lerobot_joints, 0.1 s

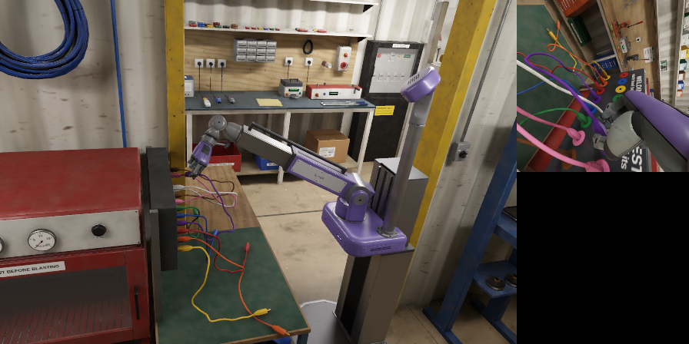R joints 14 114 216 35 -86 -99, 780 -80 415, 51 -16 -84, 18 98 -8, 15, tips 14 33 122, 23 63 123, 6 63 122, -7 29 64, -17 31 57. Torso joints 703. Base. Camera 967 1343 1157, -28 -85 -45, -96 28 8
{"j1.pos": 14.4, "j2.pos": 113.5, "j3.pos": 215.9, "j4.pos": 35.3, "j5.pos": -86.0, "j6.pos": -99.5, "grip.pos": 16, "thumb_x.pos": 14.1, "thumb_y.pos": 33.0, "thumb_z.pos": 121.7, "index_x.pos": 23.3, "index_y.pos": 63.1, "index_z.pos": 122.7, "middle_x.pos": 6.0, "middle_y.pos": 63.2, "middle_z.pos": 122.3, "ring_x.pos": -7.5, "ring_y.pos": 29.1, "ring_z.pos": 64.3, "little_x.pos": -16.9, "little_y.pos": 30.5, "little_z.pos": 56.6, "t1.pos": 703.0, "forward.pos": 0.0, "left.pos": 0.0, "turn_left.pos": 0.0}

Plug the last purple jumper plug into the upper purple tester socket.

{"j1.pos": 14.9, "j2.pos": 110.8, "j3.pos": 253.5, "j4.pos": 39.7, "j5.pos": -89.5, "j6.pos": -107.7, "grip.pos": 0, "thumb_x.pos": 16.1, "thumb_y.pos": 61.0, "thumb_z.pos": 108.7, "index_x.pos": 21.0, "index_y.pos": 47.5, "index_z.pos": 117.9, "middle_x.pos": 5.5, "middle_y.pos": 49.6, "middle_z.pos": 116.5, "ring_x.pos": -7.7, "ring_y.pos": 29.2, "ring_z.pos": 63.4, "little_x.pos": -16.5, "little_y.pos": 30.5, "little_z.pos": 57.2, "t1.pos": 703.1, "forward.pos": -0.1, "left.pos": 0.2, "turn_left.pos": 0.0}
